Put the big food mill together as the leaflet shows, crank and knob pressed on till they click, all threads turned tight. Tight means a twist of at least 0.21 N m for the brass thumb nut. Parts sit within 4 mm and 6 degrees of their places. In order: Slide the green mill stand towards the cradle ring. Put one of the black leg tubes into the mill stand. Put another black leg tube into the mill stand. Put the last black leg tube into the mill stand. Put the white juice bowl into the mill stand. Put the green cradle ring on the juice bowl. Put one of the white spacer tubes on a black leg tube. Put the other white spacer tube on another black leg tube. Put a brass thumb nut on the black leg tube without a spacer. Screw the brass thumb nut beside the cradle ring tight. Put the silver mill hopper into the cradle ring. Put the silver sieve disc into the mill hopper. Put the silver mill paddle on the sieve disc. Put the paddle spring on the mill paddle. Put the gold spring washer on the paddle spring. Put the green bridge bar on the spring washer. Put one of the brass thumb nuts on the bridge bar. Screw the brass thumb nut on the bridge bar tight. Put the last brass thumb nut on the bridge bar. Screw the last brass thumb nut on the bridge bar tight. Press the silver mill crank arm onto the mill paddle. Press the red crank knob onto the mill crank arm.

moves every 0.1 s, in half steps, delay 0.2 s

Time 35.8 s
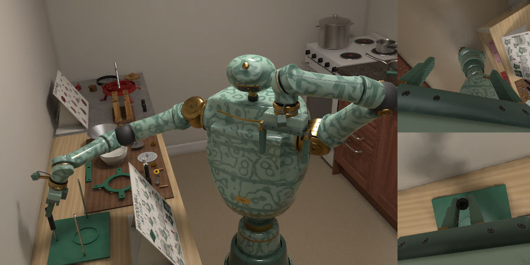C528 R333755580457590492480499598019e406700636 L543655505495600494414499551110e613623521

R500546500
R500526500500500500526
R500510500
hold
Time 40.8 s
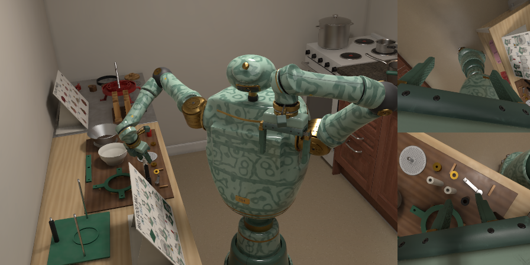C528 R417757676525591534580500439045e444664700 L543655505495600494414499551110e613623521

R500552500500516500500e487536496
R500540500
R500526500500502500460
R501512498500500500460
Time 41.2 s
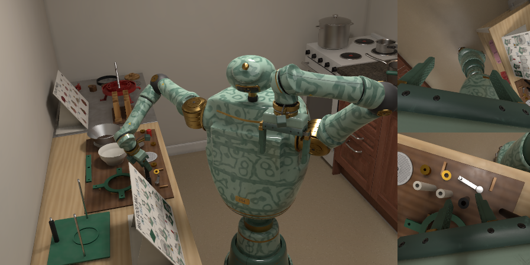C528 R417767676531590529568500427045e441671699 L543655505495600494414499551110e613623521

R500504500500500500476
hold
R500500500
R500490500
R502476501
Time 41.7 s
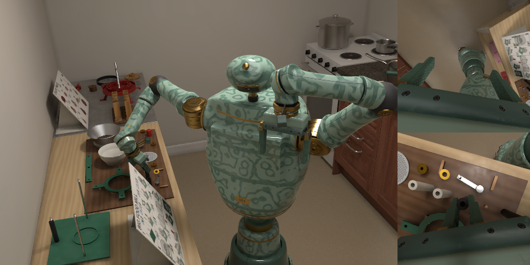C528 R417769675531590529568501427018e439673698 L543655505495600494414499551110e613623521

R502460501
R501450498500498500500
R495442490500490500500
R487438475500474500500
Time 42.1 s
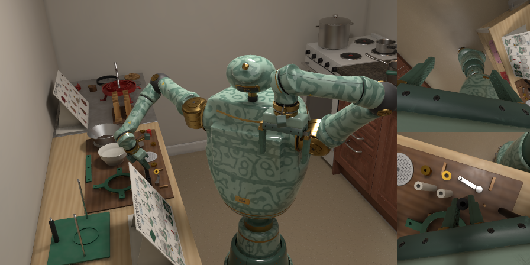C528 R417764675531591529568500427018e441671699 L543655505495600494414499551110e613623521

R474434448500450500500
R462430424500428500500e457480468
R454430404501412498500e444486458
R448432395500404500500e440490450
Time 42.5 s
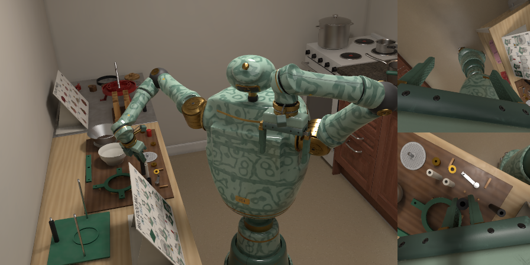C528 R413750668522591536585500447018e441664698 L543655505495600494414499551110e613623521

R446436388502400501500e437496445
R447438386502400501500e441506447
R445444383500398500500e447516448
R445450383498398499500
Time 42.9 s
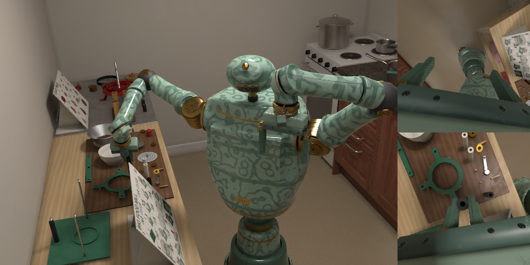C528 R403737648498591542600500504018e429662688 L543655505495600494414499551110e613623521

R448456382500398500500
R449462378499398502500
R450466376498400501500
R450470376498400501500
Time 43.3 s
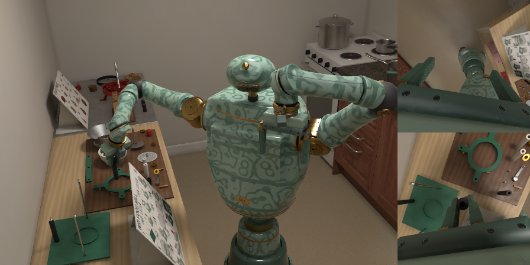C528 R391726621468590528565499576018e419666678 L543655505495600494414499551110e613623521

R454474377499398502500
R456476376499398502500
R457478374498398501500
R459482375498400501500
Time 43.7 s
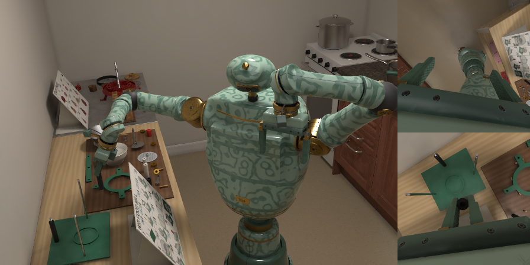C528 R381720595458591500498499600018e412675668 L543655505495600494414499551110e613623521

R464486383498404501500e479540431
R469488396498416501500
R477490424498438501500
R487492452498460501500
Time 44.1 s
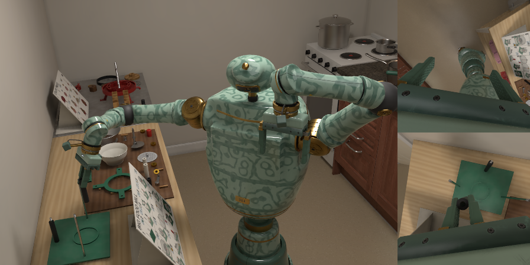C528 R372717570468591474434499575018e407686655 L543655505495600494414499551110e613623521

R496496478499480502500
hold
hold
hold
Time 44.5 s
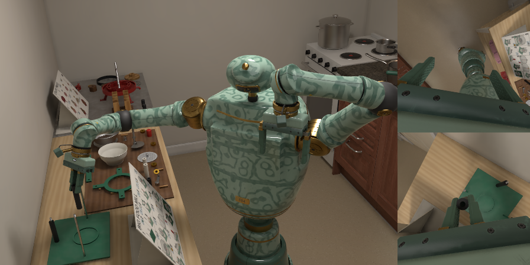C528 R370716562475591466417499556018e405689646 L543655505495600494414499551110e613623521

R495500496498500499500
R492500491499500498500
R486504483497500497500
R482504478495500496500
R483504480495500496500
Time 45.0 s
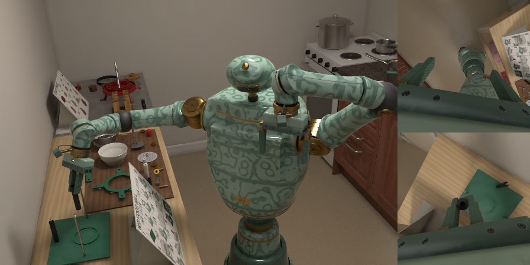C528 R369716561476591465417500556018e405689645 L543655505495600494414499551110e613623521

R488502486497500497500
R494504494
R498506499
R500508500
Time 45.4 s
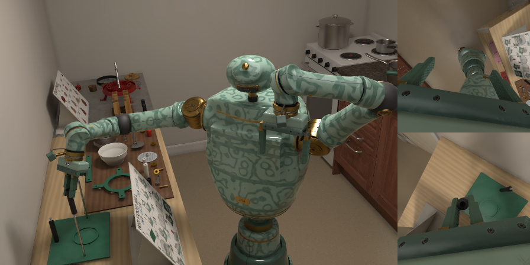C528 R366717557479590463417503556018e404690640 L543655505495600494414499551110e613623521

R500510500
R499510502
R495512503
R495510503
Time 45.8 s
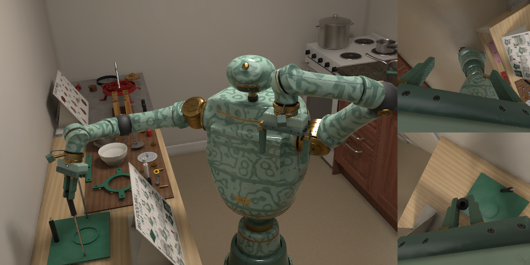C528 R365719557479590463417504556018e405691640 L543655505495600494414499551110e613623521

R497512503
R498512501
R498510501
R498506501
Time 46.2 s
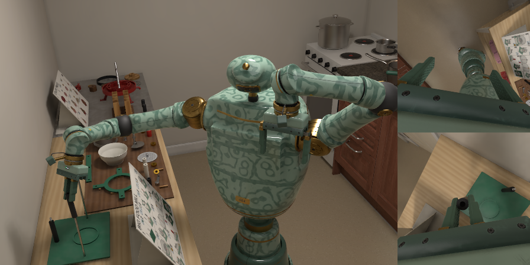C528 R365722557480590462417505556018e405692641 L544655505495600494414499551110e613623521

hold
hold
R496502501501500502500
Re497480503
R498500501e497468511
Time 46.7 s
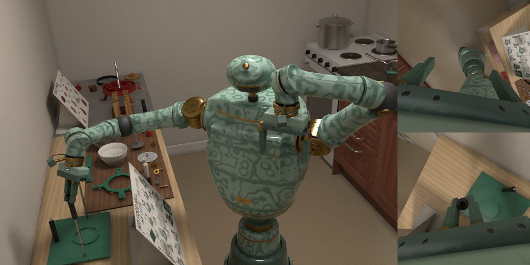C528 R365723557480590462417505556018e405692641 L543655505495600494414499551110e613623521

Re497464511
Re497468510
Re498470508
Re498472506
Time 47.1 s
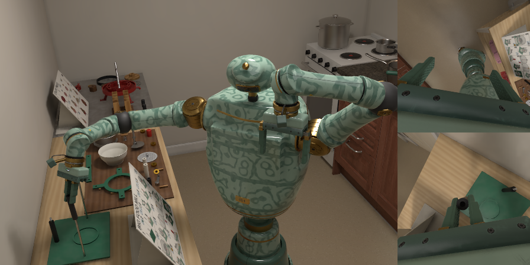C528 R365723557480591463417504556018e404688642 L543655505495600494414499551110e613623521

Re499474504
Re499476504
hold
hold
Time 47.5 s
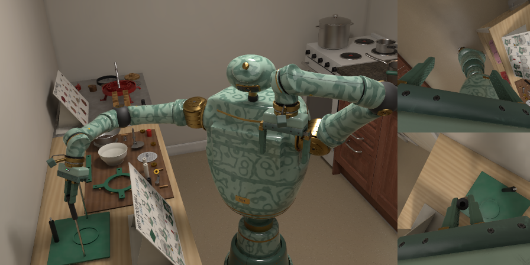C528 R365723557480591463417504556018e404682644 L543655505495600494414499551110e613623521

hold
hold
R500508500502500507500
R502516499505502510500
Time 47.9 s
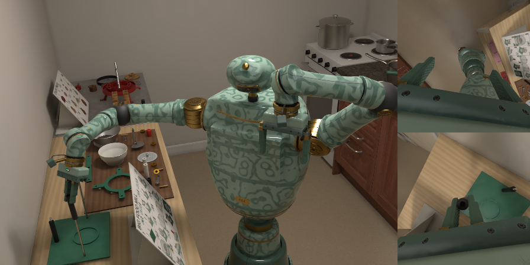C528 R365723557479591463417504556018e404680644 L543655505495600494414499551110e613623521

R502526499
R500536500
R498560499
R498580499
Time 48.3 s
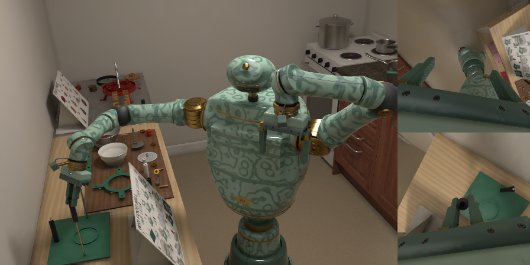C528 R366727556475590465418500557018e404681644 L543655505495600494414499551110e613623521

R498594501
R498596501
R498598501
R498596501
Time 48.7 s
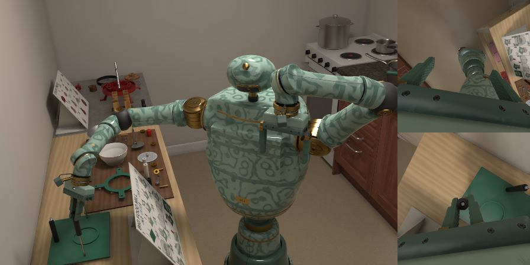C528 R366744556475590465418499557018e404685643 L544655505495600494414499551110e613623521

R498586501
R498570501
R498548501
R498528501500500500527
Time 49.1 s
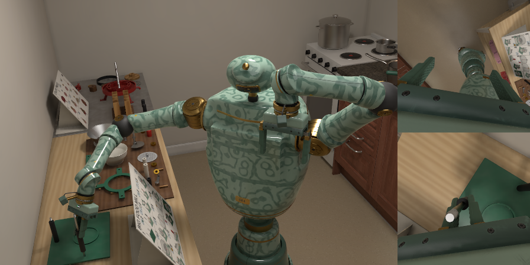C528 R366762556475590465418499557018e405692641 L544655505495600494414499551110e613623521

R498512501
hold
hold
R504492501
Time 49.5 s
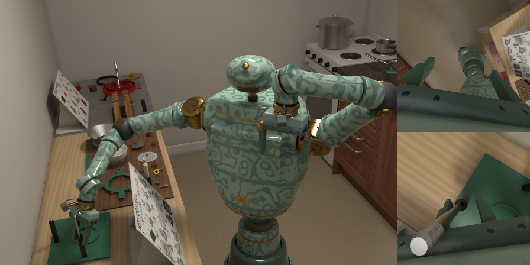C528 R366769557475590465417499556045e405695639 L543655505495600494414499551110e613623521

R506468506500496500500
R509438513500492500500
R517410526500486500500
R528394540500480500500
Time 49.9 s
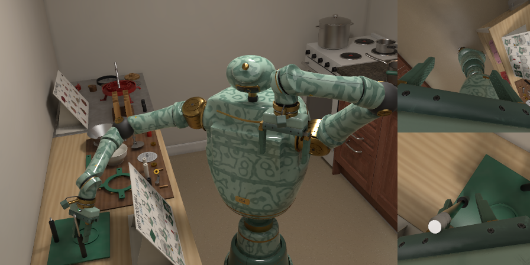C528 R366765557476590465416499555045e405694640 L543655505495600494414499551110e613623521

R537386557500472500500
R545386572501464498500
R555396588501454498500
R564410599502446499500
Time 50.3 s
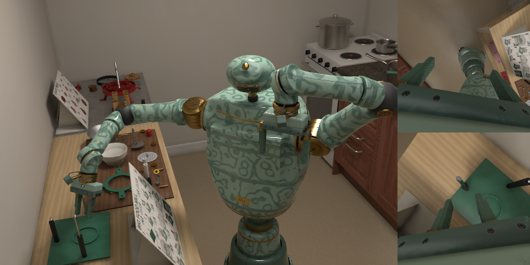C528 R373743567481590461409499541045e406685653 L543655505495600495414499551110e613623521

R573430612502442499500
R579446620501438498500e569466602
R581452625501436498500e577476597
R581456625501436498500
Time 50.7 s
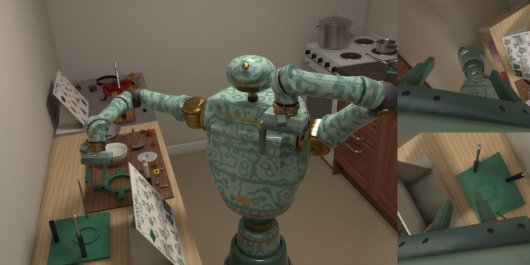C528 R384727585495591458400498509045e415675674 L543655505495600495414499551110e613623521

R581468627501434498500
R579480626501434498500
R575504619501438498500e583474550
R569532611501444496500e576480540
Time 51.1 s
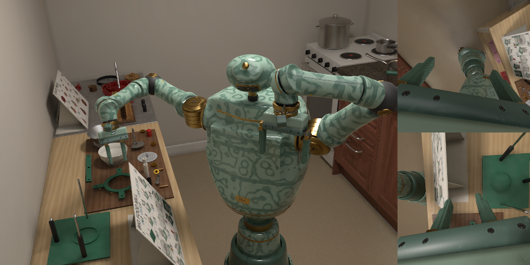C528 R403717614516591461409498458045e433669693 L543655505495600495414499551110e613623521

R558566597503452497500e560486529
R550596584502458499500e542492519
R540618568502466499500e520504510
R531624555502472499500e499514502
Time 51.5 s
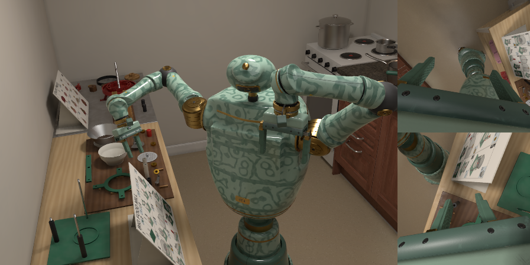C528 R416727636530591470431499428045e450665702 L543655505495600494414499551110e613623521

R520608537502482501500e488520498
R512584522500490500500
R505548510
hold
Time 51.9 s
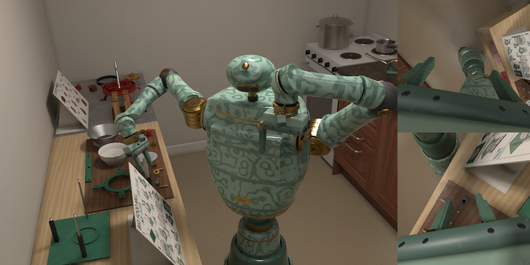C528 R423751646535591477445500417045e451668704 L543655505495600494414499551110e613623521

hold
hold
hold
hold
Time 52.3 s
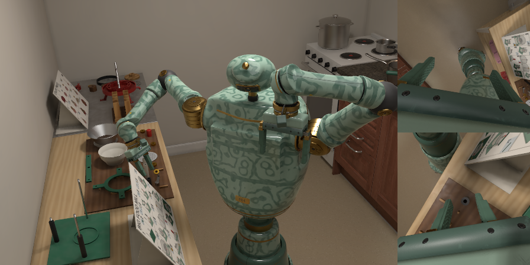C528 R423755647535591477446500416045e449669703 L543655505495600494414499551110e613623521

R500510500
R502522501
R500538500
R499550502501498502500
R499552502e483524493
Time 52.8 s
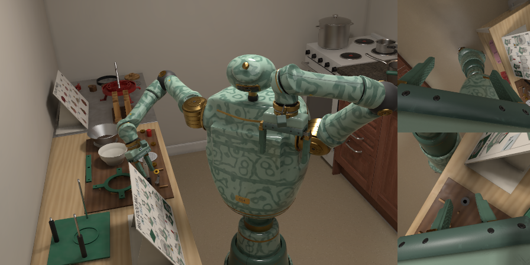C528 R423757647535591477446500416045e448670703 L543655505495600494414499551110e613623521

R500544500500500500500
R500530500
R500516500500500500460
R499508502500500500460
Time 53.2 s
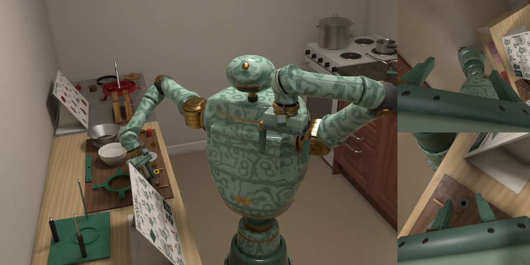C528 R423768647535591478447500415045e445674701 L543655505495600494414499551110e613623521

R500502500500500500466
hold
R500498500
R500484500
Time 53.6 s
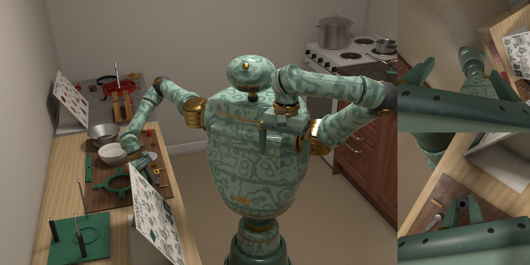C528 R423770647535591478446500416019e443675701 L543655505495600494414499551110e613623521

R500468500
R502452501
R500440500500502500500e526480512
R491432495500506500500e526482512
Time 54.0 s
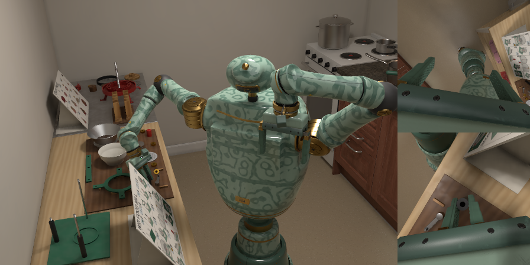C528 R423765647535591478446500416019e444673701 L543655505495600494414499551110e613623521

R476428489500514500500
R454426478500528500500
R431426466500542500500
R401430453500560500500e472514487
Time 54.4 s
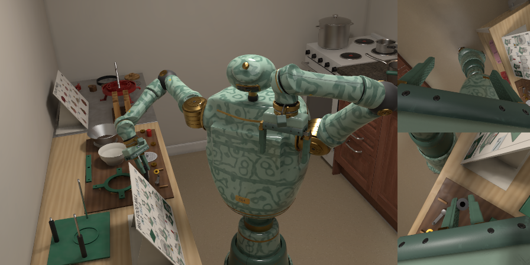C528 R419751646533591475440500420019e449669703 L543655505495600494414499551110e613623521

R379436445498572499500e460524482
R367442441498580501500e451520475
R364444440499582502500e441518466
R364442440499582502500
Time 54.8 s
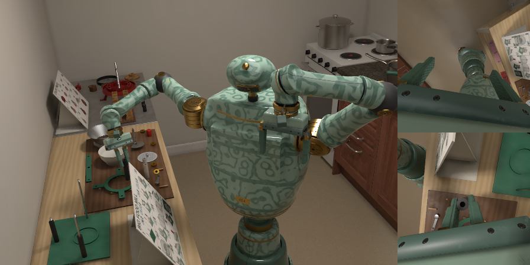C528 R398737636519591464411500454019e444671701 L543655505495600494414499551110e613623521

R367440443499580502500
R387442451498570501500
R409446462498554501500
R439454475499538502500
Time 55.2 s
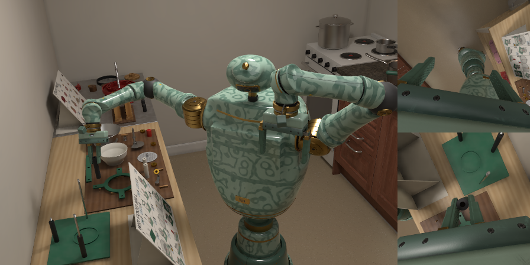C528 R370725624496591459400500509019e431673692 L543655505495600494414499551110e613623521

R463462485499524502500
R483478493499512502500
R494492498
hold
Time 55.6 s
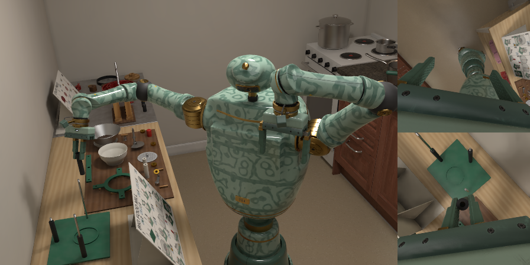C528 R359716620486591461406499533019e424673685 L543655505495600494414499551110e613623521

hold
R497500495
R495502490501500498500
R491504481499500496500
